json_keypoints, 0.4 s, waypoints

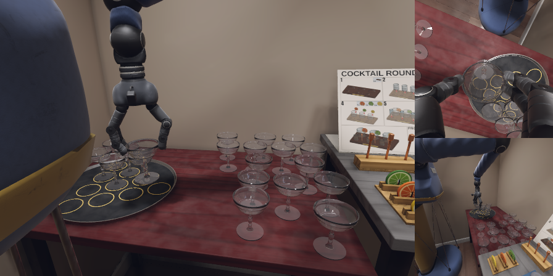R 557 -6 212, 0 -1 -100, -31 95 -1, 80, tips 0 -53 177, 15 49 178, -15 50 178. Camera -13 -315 446, 92 20 -34, 21 -98 -3
{"arm": {"points": [557.0, -5.0, 331.9, 571.9, -53.3, 212.2, 541.4, 41.5, 211.6], "thumb": [0.0, -52.8, 176.5], "index": [15.2, 48.6, 178.0], "middle": [-15.2, 50.0, 178.0]}}

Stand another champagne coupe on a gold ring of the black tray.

{"arm": {"points": [592.3, 150.5, 370.0, 593.3, 107.7, 250.1, 591.8, 192.7, 249.9], "thumb": [0.0, -43.1, 175.6], "index": [15.2, 39.9, 177.2], "middle": [-15.2, 41.1, 177.2]}}
